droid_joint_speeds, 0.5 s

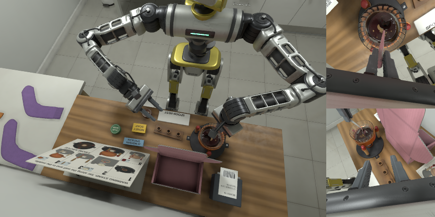R joints 70 65 -68 119 -78 47 -22, 438 -120 248, 29 73 -61, 93 -37 0, 42. L joints 86 39 -80 103 -90 100 16, 431 154 203, -4 3 -100, -74 -67 0, 12. Torso joints 452. Base. Camera 675 0 889, -38 -14 -91, -21 98 -6

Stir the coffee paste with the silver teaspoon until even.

[0.00, 0.00, 0.00, 0.00, 0.00, 0.00, -0.01, 0.62, -0.04, 0.41, 0.05, 0.33, 0.03, 0.01, -0.08, 1.00, 0.000, 0.000, 0.000, 0.000]
